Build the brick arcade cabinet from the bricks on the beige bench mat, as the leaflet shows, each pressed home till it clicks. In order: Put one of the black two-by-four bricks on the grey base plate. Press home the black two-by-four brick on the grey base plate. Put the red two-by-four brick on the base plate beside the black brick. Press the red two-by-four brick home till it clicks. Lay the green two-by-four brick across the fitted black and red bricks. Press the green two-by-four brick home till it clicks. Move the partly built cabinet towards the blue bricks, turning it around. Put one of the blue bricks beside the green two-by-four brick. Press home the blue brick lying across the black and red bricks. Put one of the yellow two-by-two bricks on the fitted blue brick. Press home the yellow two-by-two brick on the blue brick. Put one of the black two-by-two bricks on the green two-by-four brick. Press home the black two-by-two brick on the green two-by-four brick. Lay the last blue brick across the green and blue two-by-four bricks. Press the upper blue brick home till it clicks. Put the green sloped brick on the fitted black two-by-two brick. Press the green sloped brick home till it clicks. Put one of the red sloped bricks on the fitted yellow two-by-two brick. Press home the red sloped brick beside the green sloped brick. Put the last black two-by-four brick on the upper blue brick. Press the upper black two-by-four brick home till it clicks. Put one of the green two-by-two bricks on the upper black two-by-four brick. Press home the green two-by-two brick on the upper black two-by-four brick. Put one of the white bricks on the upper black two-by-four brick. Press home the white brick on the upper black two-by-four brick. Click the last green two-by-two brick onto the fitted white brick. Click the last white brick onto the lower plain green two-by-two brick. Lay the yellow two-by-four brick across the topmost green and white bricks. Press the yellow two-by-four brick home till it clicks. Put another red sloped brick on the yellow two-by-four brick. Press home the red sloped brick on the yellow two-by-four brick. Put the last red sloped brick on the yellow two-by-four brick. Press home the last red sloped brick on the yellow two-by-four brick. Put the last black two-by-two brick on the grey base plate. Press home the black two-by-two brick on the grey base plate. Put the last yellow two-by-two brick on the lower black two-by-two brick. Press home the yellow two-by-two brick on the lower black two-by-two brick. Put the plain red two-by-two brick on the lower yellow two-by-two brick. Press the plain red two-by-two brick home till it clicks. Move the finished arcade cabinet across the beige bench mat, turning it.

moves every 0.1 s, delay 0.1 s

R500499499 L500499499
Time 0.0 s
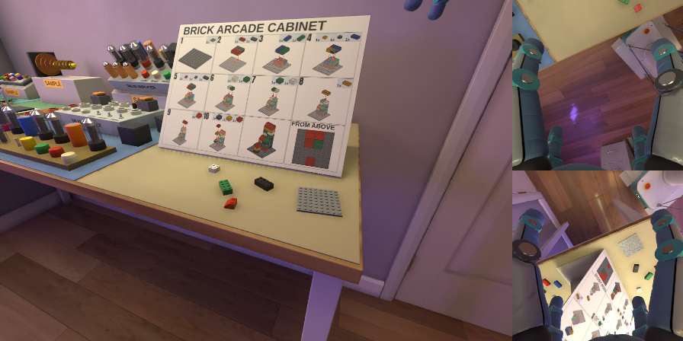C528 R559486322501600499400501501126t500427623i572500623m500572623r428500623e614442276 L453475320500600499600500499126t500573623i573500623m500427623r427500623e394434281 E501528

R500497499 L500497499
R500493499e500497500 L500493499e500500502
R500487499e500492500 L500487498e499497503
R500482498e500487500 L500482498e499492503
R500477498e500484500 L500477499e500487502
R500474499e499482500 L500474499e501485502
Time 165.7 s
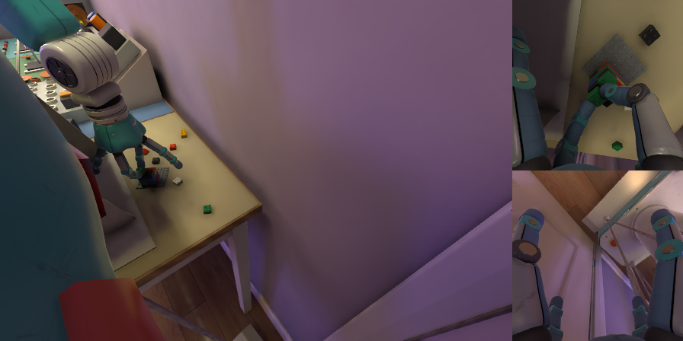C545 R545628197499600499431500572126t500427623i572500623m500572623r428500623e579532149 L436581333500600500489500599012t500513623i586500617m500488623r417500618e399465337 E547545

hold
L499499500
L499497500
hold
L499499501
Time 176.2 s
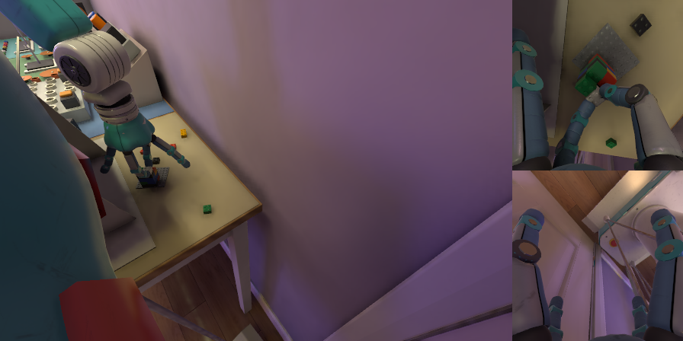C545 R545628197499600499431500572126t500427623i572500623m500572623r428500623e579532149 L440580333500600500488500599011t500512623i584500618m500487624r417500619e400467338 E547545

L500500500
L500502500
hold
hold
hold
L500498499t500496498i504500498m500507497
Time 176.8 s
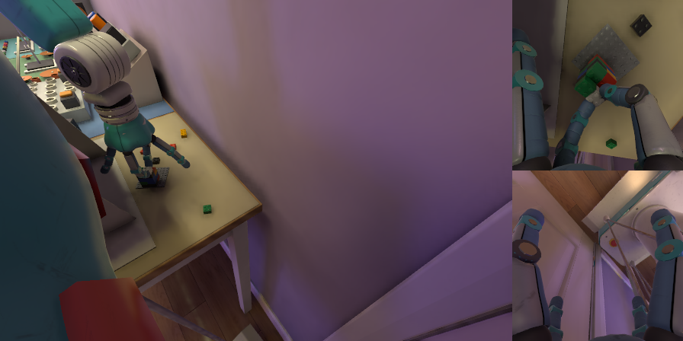C545 R545628197499600499431500572126t500427623i572500623m500572623r428500623e579532149 L440581333500600500488500599011t500512623i584500618m500487624r417500619e400467339 E547545

Lt500499499i501500499m500502499
L500499500t500501500i499500500m500499500
Lt500502500i498500501m500498500
Lt500503500i501500500m500497500
Lt500504500m500496500
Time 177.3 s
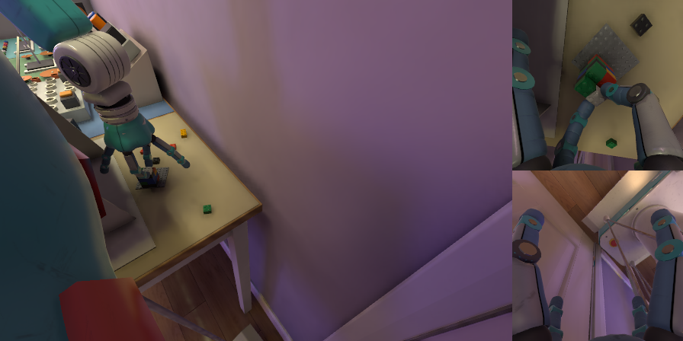C545 R545628197499600499431500572126t500427623i572500623m500572623r428500623e579532149 L440581333500600500488500599016t500514623i584500618m500485624r417500619e400467338 E547545

Lt500505500i506500496m500495500r493500496
Li507500494r490500493
Li507500495m500498499
Li507500494r493500494
L500498500r495500495
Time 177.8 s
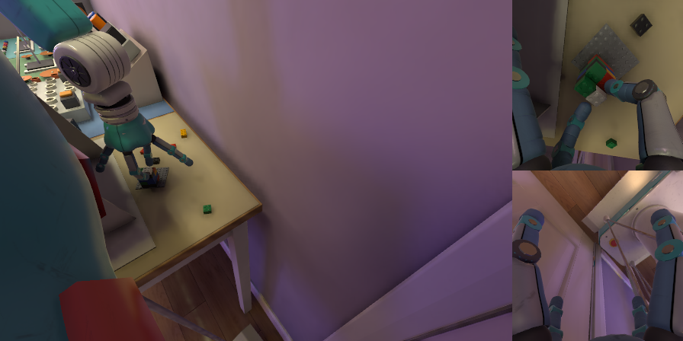C545 R545628197499600499431500572126t500427623i572500623m500572623r428500623e579532149 L440581333500600500488500599025t500519623i593500612m500481623r408500612e400467338 E547545

L500493500499500499500
L499488501497500499500r497500498
L498489508496500500500i501500499r499500499
L497494514496500500500r499500500
L498500511497500500500
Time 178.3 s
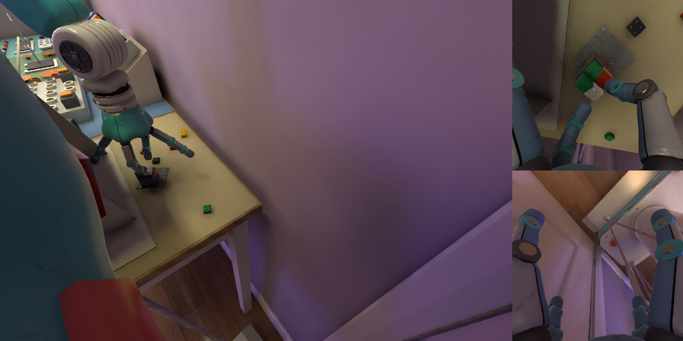C545 R545628197499600499431500572126t500427623i572500623m500572623r428500623e579532149 L440577337500600495488505599025t500519623i596500609m500481623r404500609e400463338 E547545

L499504505498500499500
L500506501
L499507499499500500500
L499507499
L498508499
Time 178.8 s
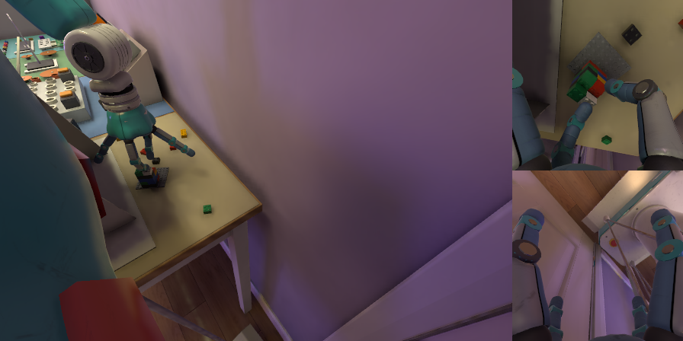C545 R545628197499600499431500572126t500427623i572500623m500572623r428500623e579532149 L440580338501600493488508599022t500519623i596500609m500483621r404500609e401465339 E547545

L498508499m500496503
L498509501
L498509501m500493506
Lm500491507
Lm500490507
Lm500488508
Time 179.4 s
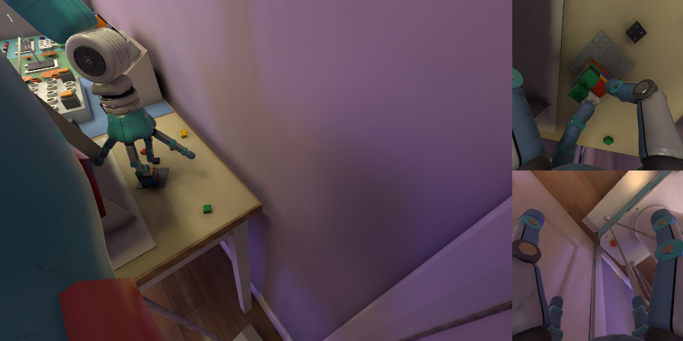C545 R545628197499600499431500572126t500427623i572500623m500572623r428500623e579532149 L440580337502600492488508599020t500519623i596500609m500486619r404500609e401466339 E547545

L498507503m500486508
L498498507m500485509
L500489509m500484509
L507488501502499501500
L516490490t500501500m500499500
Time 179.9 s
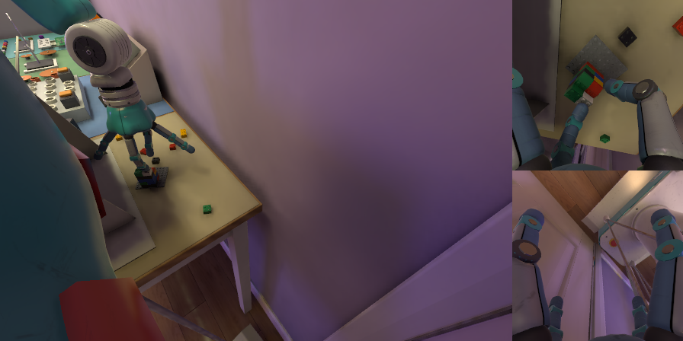C545 R545627197499600499431500572126t500427623i572500623m500572623r428500623e579532148 L441577339501600493488507599034t500519623i596500609m500472628r404500609e400463338 E547545

L528497480502499500500m500507496
L537505474502498500500m500508495
L543510470503498500500e526533513
L544512468503498500500m500502498
L541513470503497500500
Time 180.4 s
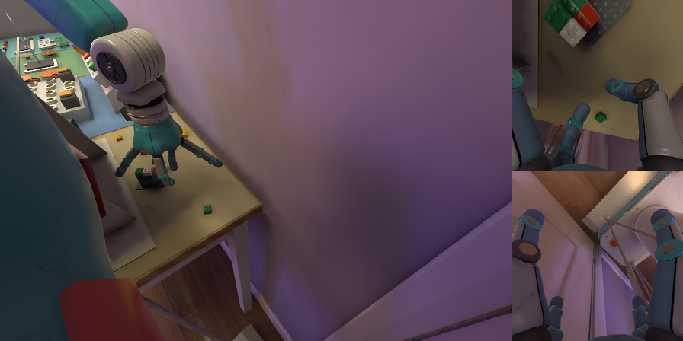C545 R545628197499600499431500572126t500427623i572500623m500572623r428500623e579532149 L461580325501600497485503599027t500520623i596500609m500479623r404500609e411477344 E547545

L535514474
L526513481502498500500
L517510487
L508505493501499500500
L502501498
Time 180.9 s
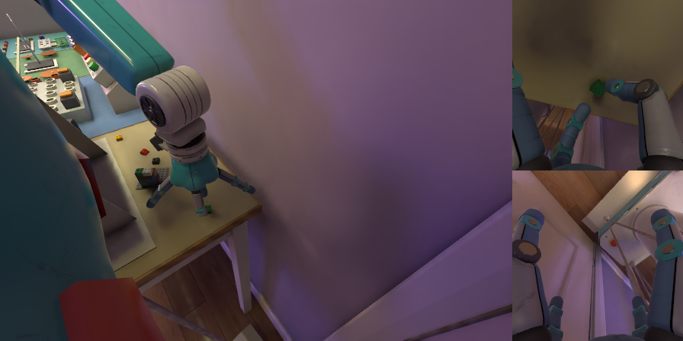C545 R545628197499600499431500572126t500427623i572500623m500572623r428500623e579532149 L473587316500600500482500598027t500520623i596500609m500480623r404500609e421491344 E547545

hold
hold
L500505500
L500511500
L500511500
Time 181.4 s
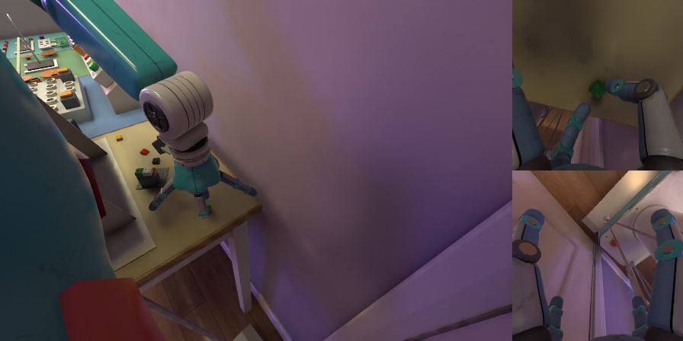C545 R545628197499600499431500572126t500427623i572500623m500572623r428500623e579532149 L474589316500600500481500598027t500520623i596500609m500480623r404500609e422493344 E547545

L500508500t500495500m500504500
L500504499t500489500m500511500
L499501500t500493497i499500501m500510496r501500501
Lt500497500i501500500m500502500r500500499
Lt500496498m500504498
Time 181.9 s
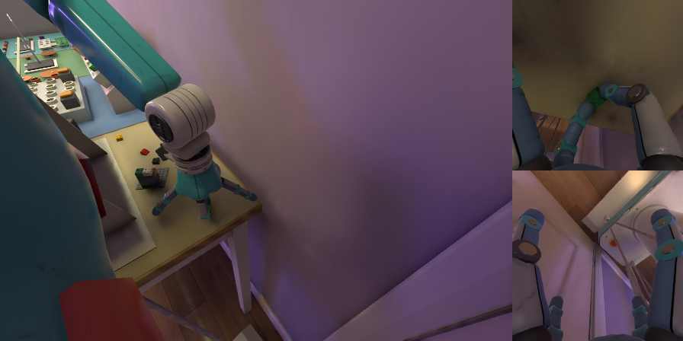C545 R545628197499600499431500572126t500427623i572500623m500572623r428500623e579532149 L473592316500600500481500598014t500513623i596500609m500486622r404500609e423495343 E547545

Lt500485493i497500503m500518491r502500501
Lt500477485i495500504m500531478r503500502
Lt500475482i494500505m500535472r504500503
L499497500i494500505r504500503
L494491503i495500504r503500502
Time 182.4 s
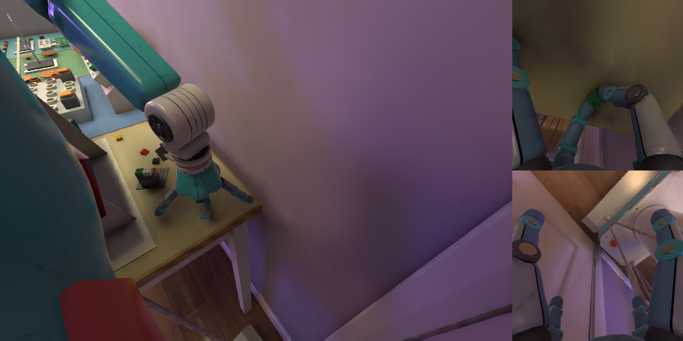C545 R545628197499600499431500572126t500427623i572500623m500572623r428500623e579532149 L473592316500600500481500598009t500510622i591500613m500488622r413500616e422495343 E547545

L487484507i495500504r502500501
L476478512500502500500i496500503
L465475518500503500500
L457476522500503500500
L454478523499503500500
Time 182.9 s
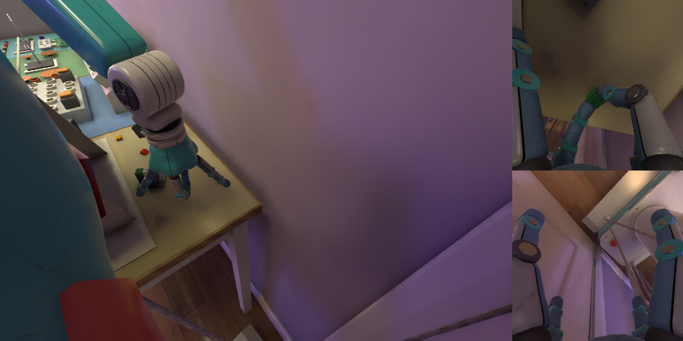C545 R545628197499600499431500572126t500427623i572500623m500572623r428500623e579532149 L459581324500600500485500599009t500510622i585500617m500488622r419500620e409478343 E547545

L457483522500503500500
L462489520500503500500
L471497515500503500500
L481503510
L491504504500501501500
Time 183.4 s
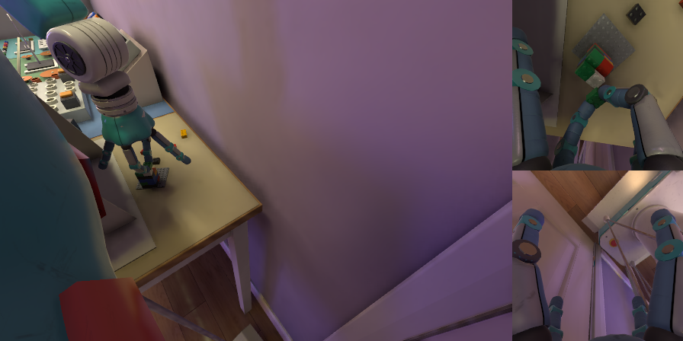C545 R545628197499600499431500572126t500427623i572500623m500572623r428500623e579532149 L441577333501600500490500599009t500510622i585500617m500488622r419500620e399464338 E547545

hold
L500499500500500500500
L500499500
L500499500
hold
L500501500500499500500
